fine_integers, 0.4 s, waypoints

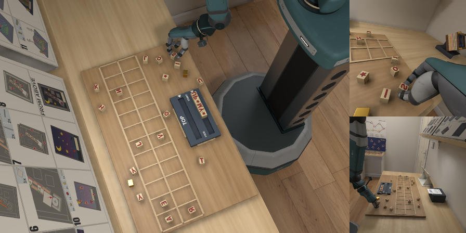R 446 -156 37, 30 22 -93, 61 -79 0, 5, tips 15 32 124, 16 61 125, 6 44 71. Base. Camera 753 526 1206, -17 -35 -92, -92 38 2
44608,-15617,3734,-28156,-9552,-5467,488,1528,3226,12432,1570,6054,12542,633,4375,7115,0,0,0

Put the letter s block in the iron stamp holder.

44565,-15642,3678,-26862,-15467,-978,147,1523,3377,12360,1575,5918,12465,623,4345,7152,8,1,1
